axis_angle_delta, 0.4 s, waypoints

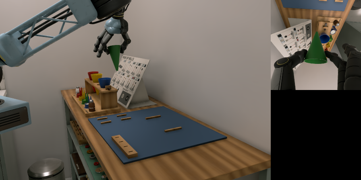R 740 -13 330, 20 34 -92, -87 49 -1, 52, tips 0 -39 176, 30 94 176, 0 37 178, -30 94 176. Base. Camera -261 -901 411, 78 59 -22, 60 -80 -4

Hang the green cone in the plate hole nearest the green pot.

position: 2.1 11.8 -3.2; rotation: 0.86 -0.51 -0.09 10.8; gripper: 3.8; thumb: 0.0 1.2 -0.3; index: 0.0 0.0 0.0; middle: 0.0 -1.9 -0.4; ring: 0.0 0.0 0.0
base: 0.0 0.0 0.0
